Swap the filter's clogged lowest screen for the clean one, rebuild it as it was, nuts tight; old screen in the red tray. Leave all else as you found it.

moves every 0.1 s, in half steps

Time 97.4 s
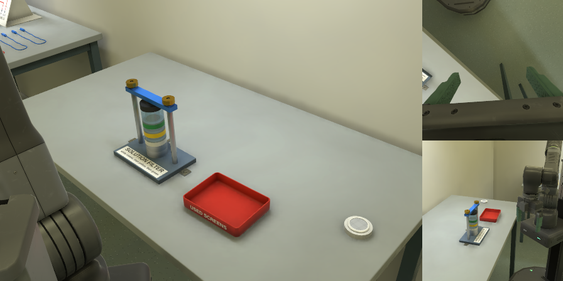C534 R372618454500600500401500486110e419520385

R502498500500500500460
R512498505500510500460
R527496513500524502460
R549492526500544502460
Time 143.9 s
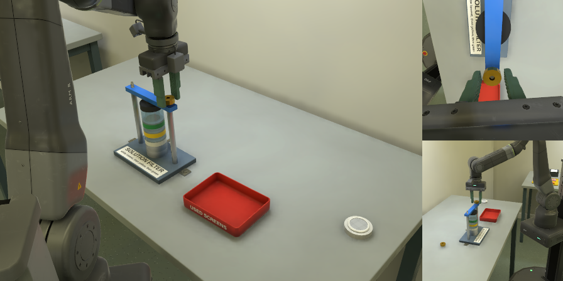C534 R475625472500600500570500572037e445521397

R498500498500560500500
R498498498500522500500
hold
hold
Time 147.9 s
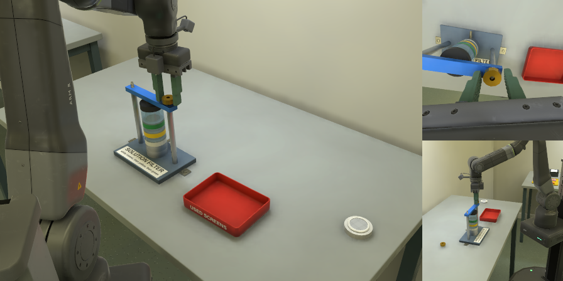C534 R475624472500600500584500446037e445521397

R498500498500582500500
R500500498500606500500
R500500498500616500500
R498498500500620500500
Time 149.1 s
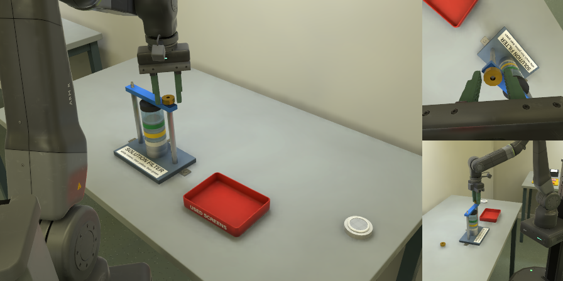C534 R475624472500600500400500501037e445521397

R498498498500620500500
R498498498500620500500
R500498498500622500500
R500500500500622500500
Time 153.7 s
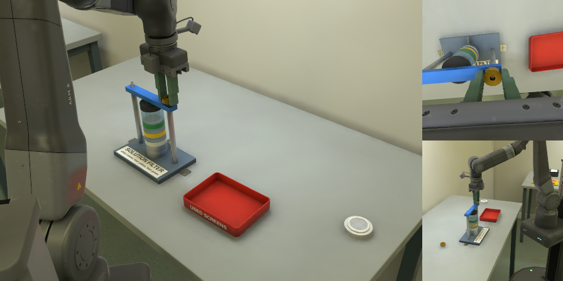C534 R475624472500600500577500436028e445521396

R500498500500438500509
hold
hold
R498500498500508500500
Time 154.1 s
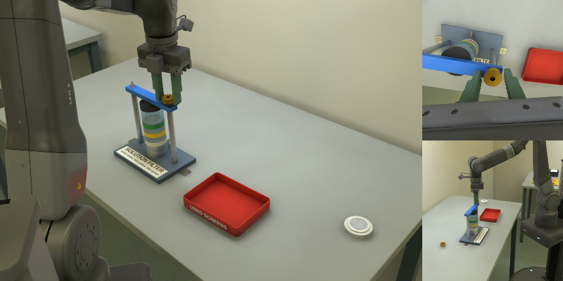C534 R475624472500600500587500450037e445521397

R498500498500542500500
R500498498500582500500
R500498498500606500500
R498498498500616500500
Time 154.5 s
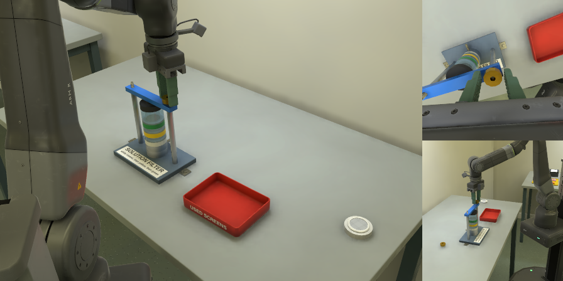C534 R475624472500600500542500409037e445521397

R498500498500620500500
R498500498500620500500
R500500498500620500500
R500498498500622500500
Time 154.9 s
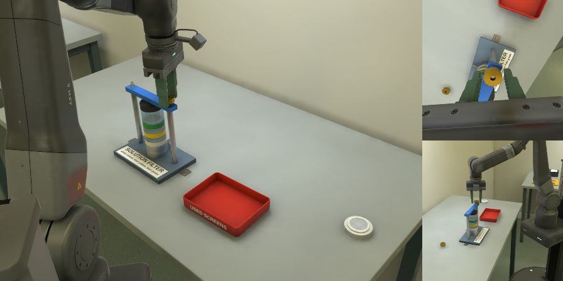C534 R475624472500600500456500410037e445521397

R500498498500622500500
R498498498500620500500
R498498498500620500500
R498500498500620500500
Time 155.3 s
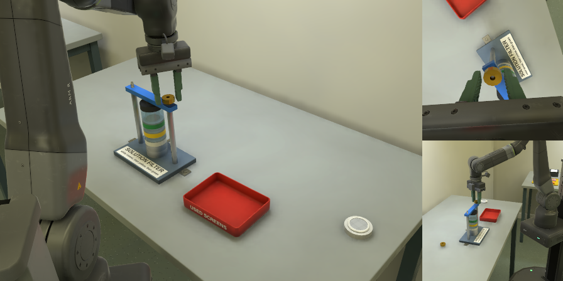C534 R475624472500600500402500479037e445521396

R500500498500620500500
R500498498500620500500
R500498498500622500500
R498498500500622500500
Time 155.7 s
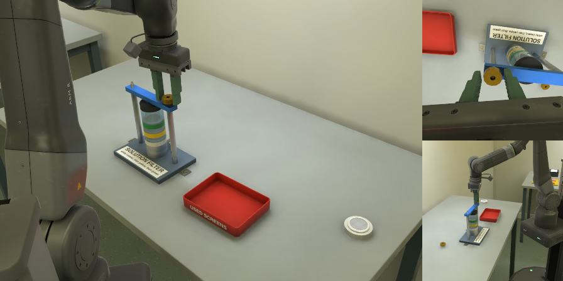C534 R475624472500600500422500563037e445521396

R498500500500620500500
R498500498500620500500
R500500498502620500500
R500498498502620500500
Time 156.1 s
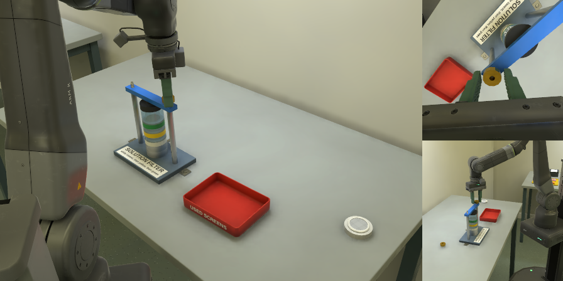C534 R475624472500600500500500600037e445521396

R500498498500620500500
R498498498500620500500
R498500498500614500500
R500498498500600500500
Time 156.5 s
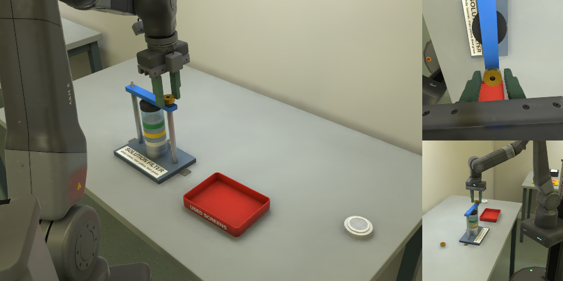C534 R475624472500600500576500565037e445521396

R500498498500560500500
R500500498502522500500
R498500498
R498498498500500500500
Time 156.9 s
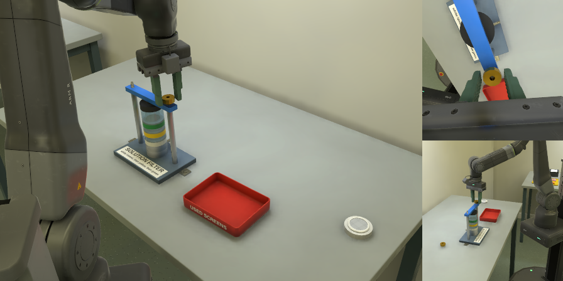C534 R475624472500600500586500551037e445521396

hold
hold
R500500498500500500463
hold
hold
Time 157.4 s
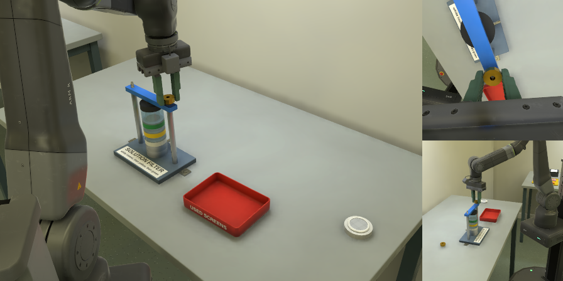C534 R475624472500600500586500551028e445521396

R500498500
R500498500500492500500
R500498500500458500500
R500498500500418500500
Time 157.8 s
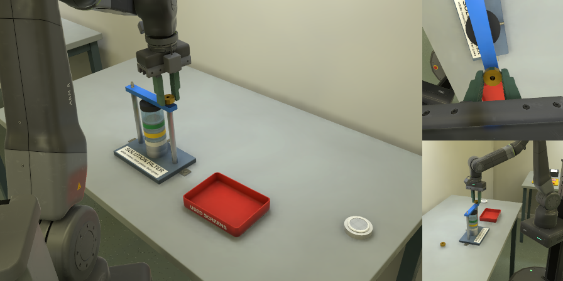C534 R475624472500600500574500567028e445521396

R500498500500394500500
R500498500500382500500
R498498500500380500500
R498498500500380500500
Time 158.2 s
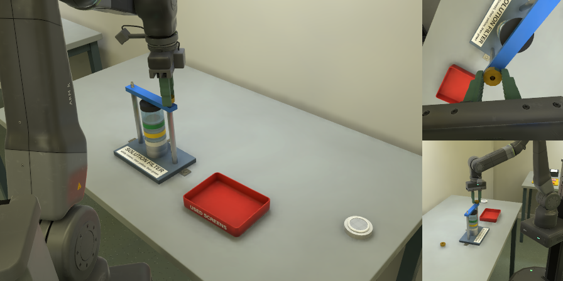C534 R475624472500600500497500600028e445521396

R498498500500378500500
R498498498500378500500
R500498498500380500500
R500498498500380500500
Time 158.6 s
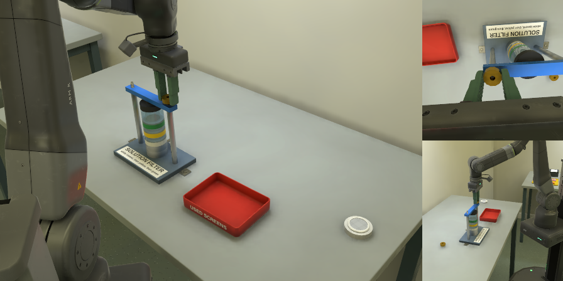C534 R475624472500600500420500560028e445521396

R500498498500380500500
R500498498500378500500
R500498498500378500500
R500498498500380500500
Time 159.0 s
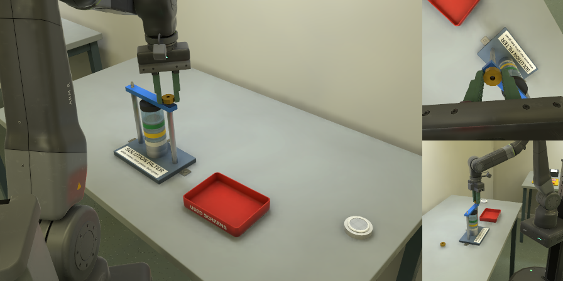C534 R475624472500600500403500475028e445521396

R500498498500380500500
R500498498500380500500
R500498498500378500500
R500498498500378500500
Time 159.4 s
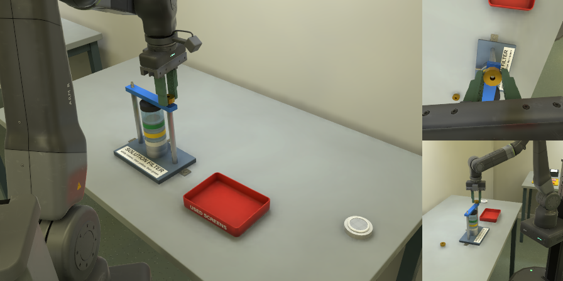C534 R475624472500600500459500409028e445521396

R500498498500380500500
R500498498500380500500
R500498498500378500500
R500498498500380500500
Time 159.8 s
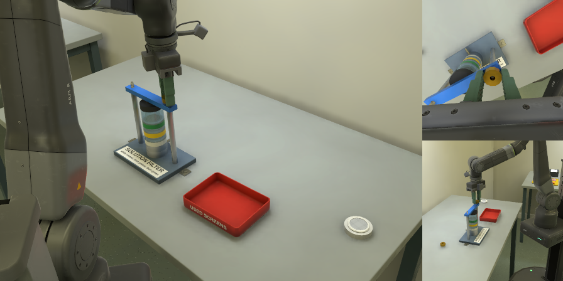C534 R475624472500600500545500411028e445521396

R500498500500388500500
R500498500500400500510
R500498500500438500509
hold
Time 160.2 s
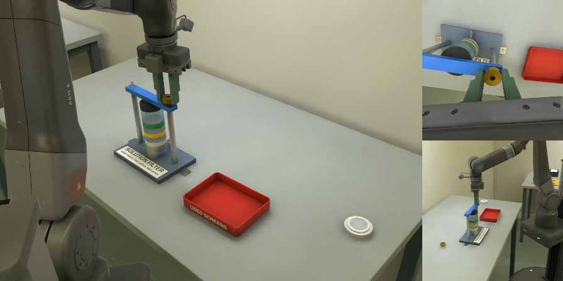C534 R475624472500600500587500451036e445521396

hold
R500498498500508500500
R500498498500542500500
R498500498500580500500
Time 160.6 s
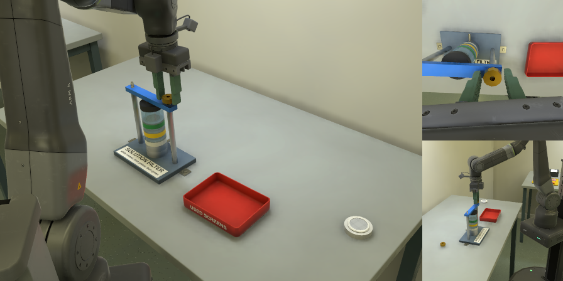C534 R475624472500600500575500434037e445521396

R498500498500606500500
R498500498500616500500
R500498498500620500500
R500498498500622500500
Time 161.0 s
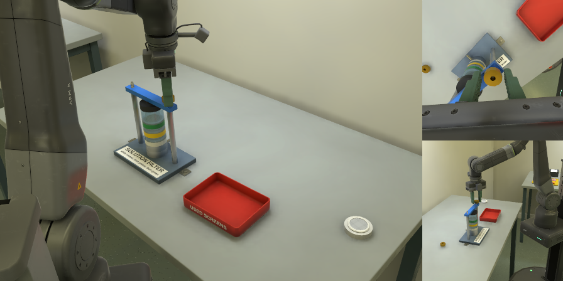C534 R475624472500600500499500400037e445521396

R498498498500622500500
R498500498500620500500
R498500498500620500500
R500498498500620500500
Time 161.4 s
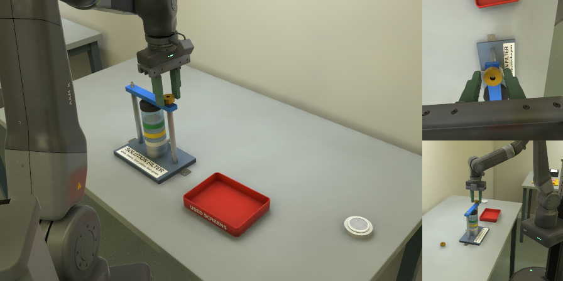C534 R475624472500600500421500439037e445521396

R500498498500620500500
R500498498500620500500
R498500498500620500500
R498500498500622500500
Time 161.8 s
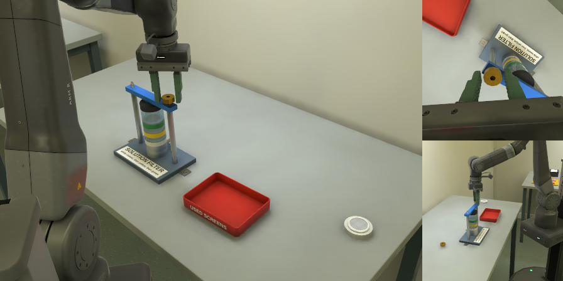C534 R475624472500600500403500523037e445521396

R498498500500622500500
R500498500500620500500
R500500498500620500500
R500500498500620500500
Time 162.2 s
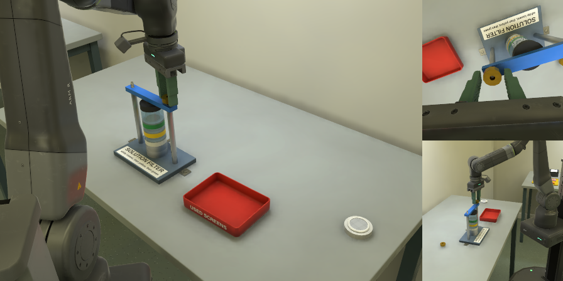C534 R475624472500600500457500590037e445521396

R498498498500620500500
R498498498502620500500
R500498498502622500500
R500498498500620500500
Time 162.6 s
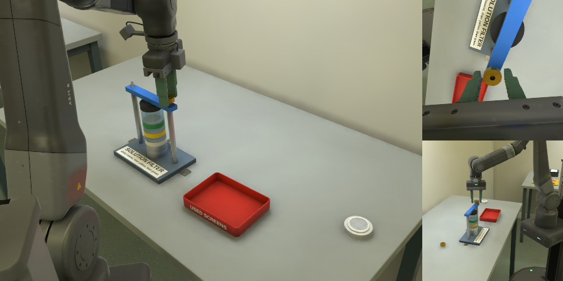C534 R475624472500600500544500590037e445521396

R500500498500614500500
R498500498500600500500
R498498498500560500500
R498498500500522500500
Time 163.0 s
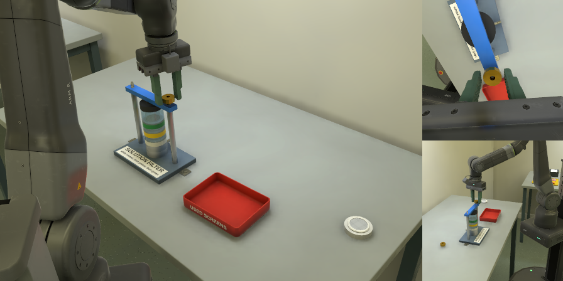C534 R475624472500600500586500551037e445521396

hold
hold
R500500498500498500463
hold
